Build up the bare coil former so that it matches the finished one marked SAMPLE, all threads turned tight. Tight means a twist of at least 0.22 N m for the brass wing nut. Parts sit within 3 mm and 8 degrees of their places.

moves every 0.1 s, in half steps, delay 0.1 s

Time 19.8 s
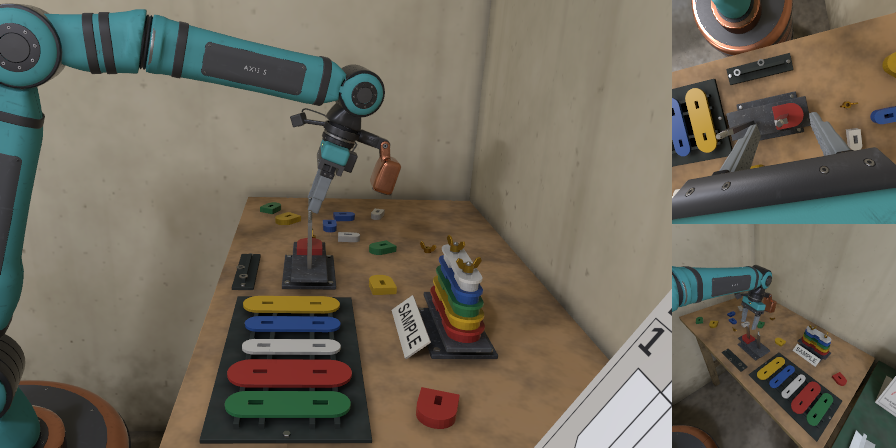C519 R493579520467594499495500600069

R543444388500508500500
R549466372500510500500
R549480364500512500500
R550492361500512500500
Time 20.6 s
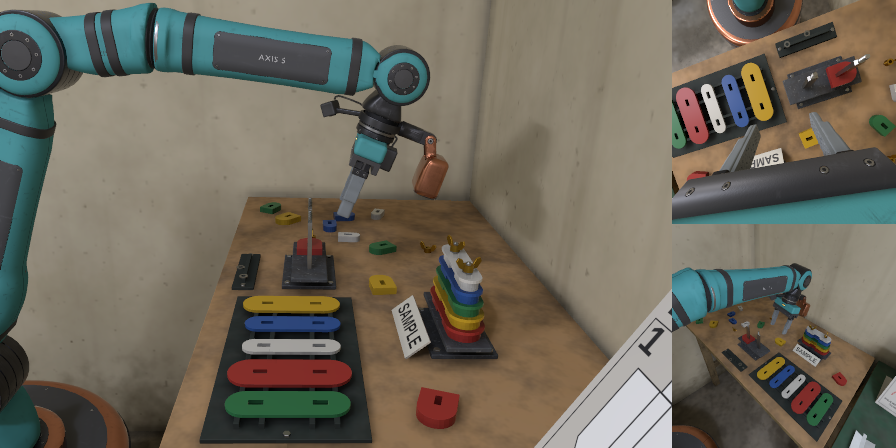C519 R508572483467594503506499600069

R551522363498510500500
R551526364500510500500
R551528365500512500500
R551532366500512500500
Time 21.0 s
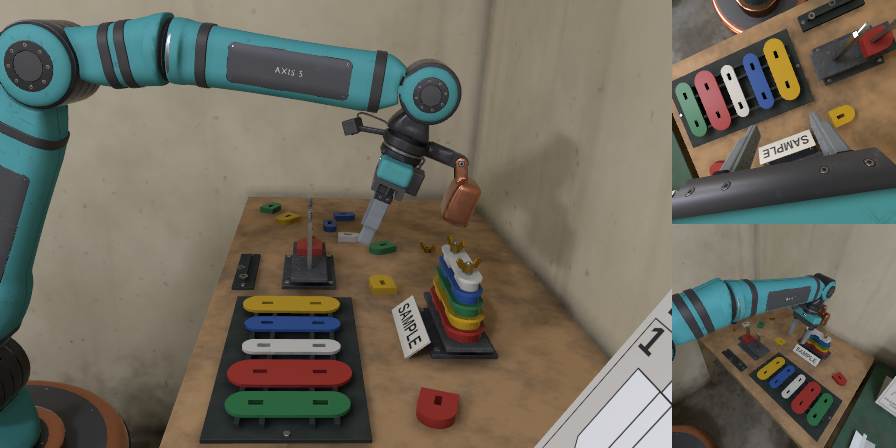C519 R517577459467594505513499599069

R551536365498510500500
R549538368498510500500
R549542369498510498500
R548548371500510498500
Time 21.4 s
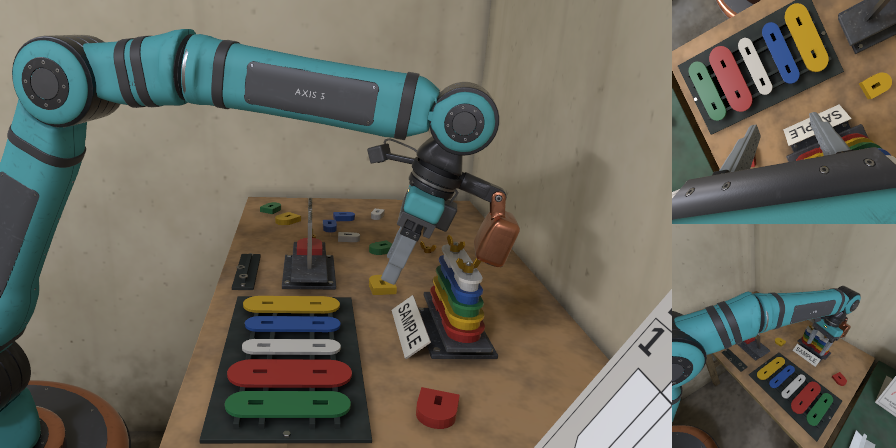C519 R526583438467594507519499598069

R548552372500510498500
R547560375500512500500
R545566380498512500500
R540572395498510500500
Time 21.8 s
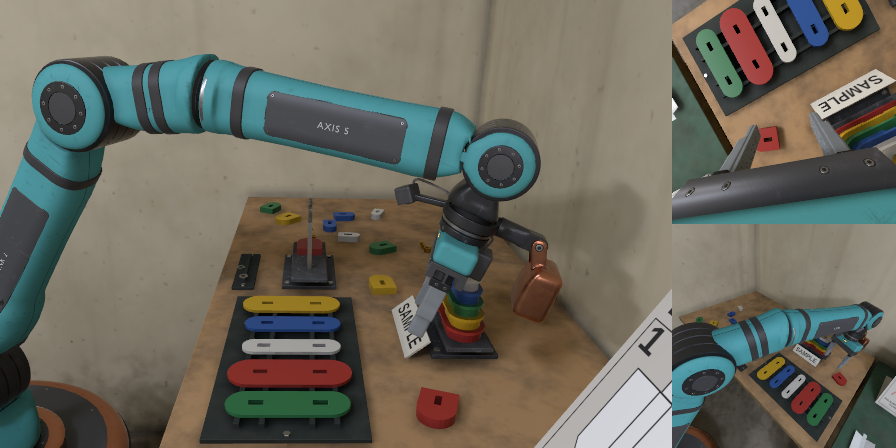C519 R533592418468594509525499597069

R533576414
R522568441498504501500
R512556466
R504536484
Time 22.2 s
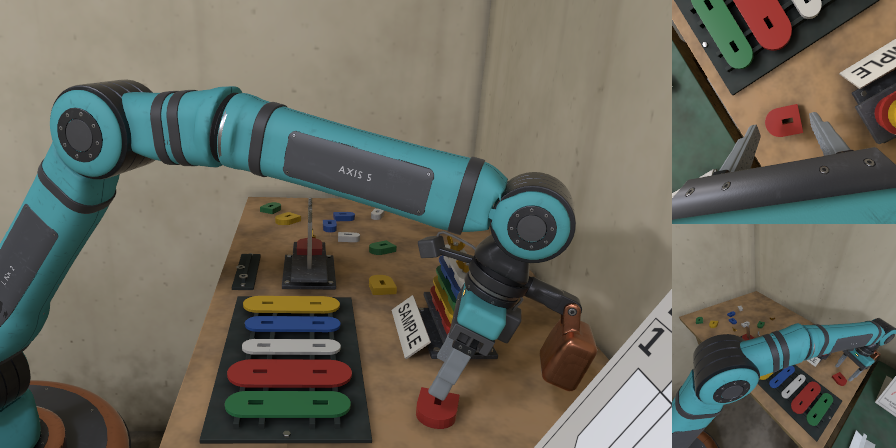C519 R538602407467594510528500596069

R501522496499500498500
hold
hold
hold
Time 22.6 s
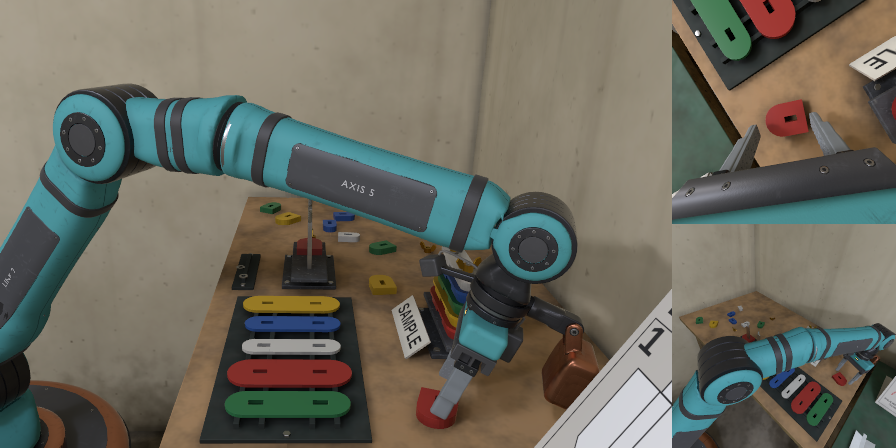C519 R538606405468594510528500596069

hold
hold
hold
R499496504
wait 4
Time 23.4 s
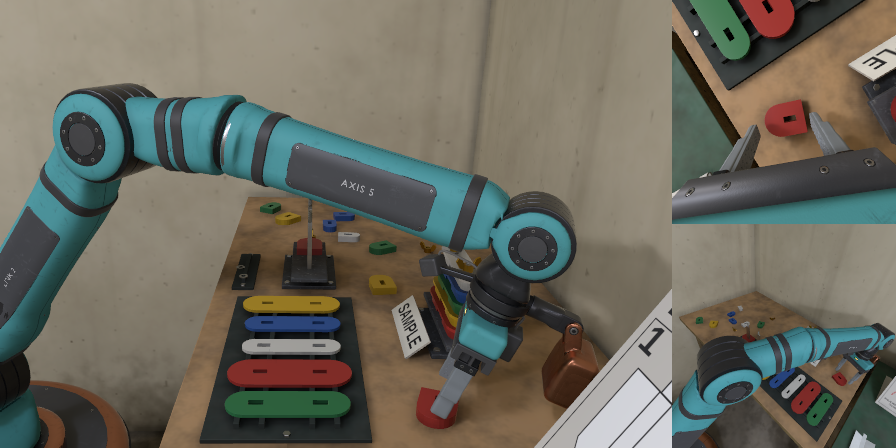C519 R538606406468594510528500596069

R497506503
R497514505
R497522505
R499526504
R499526502
